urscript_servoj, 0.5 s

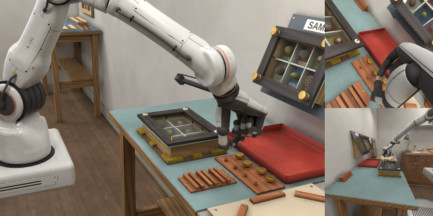R joints 41 23 98 29 60 -109, 587 -290 85, 1 -1 -100, 91 42 1, 3, tips 24 49 155, 26 83 156, 9 63 91, -14 60 81, -31 59 74. Torso joints 469. Base. Camera 14 -1145 555, 37 87 -33, 92 -39 1
servoj([0.7215, 0.3979, 1.7025, 0.4981, 1.0482, -1.9032])
rq_move(250)
set_thumb([0.024, 0.049, 0.155])
set_index([0.026, 0.083, 0.156])
set_middle([0.009, 0.063, 0.091])
set_ring([-0.014, 0.060, 0.081])
set_little([-0.031, 0.059, 0.074])
set_torso([0.469])
set_base([0.000, 0.000, 0.0000])

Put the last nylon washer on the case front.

servoj([0.6742, 0.1087, 2.0853, 0.5849, 0.9441, -1.9191])
rq_move(254)
set_thumb([0.025, 0.052, 0.154])
set_index([0.026, 0.080, 0.155])
set_little([-0.030, 0.058, 0.075])
